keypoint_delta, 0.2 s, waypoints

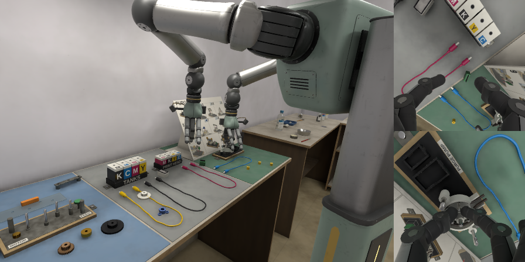R 186 365 1143, 1 100 -6, 33 -6 -94, 3, tips 0 -11 145, 23 90 138, 0 9 147, -23 90 138. L -5 282 957, 0 100 1, -9 -1 100, 40, tips 0 31 145, 23 -102 129, 0 -27 147, -23 -99 132. Base. Camera 427, 2 26 97, 100 -7 0

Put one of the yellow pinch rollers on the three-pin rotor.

R500480498496500515504500493t500493500i500504497m500507500r500504497 L500499500501500490499500509t500497499i500500500m500504499r500496497 B500500500
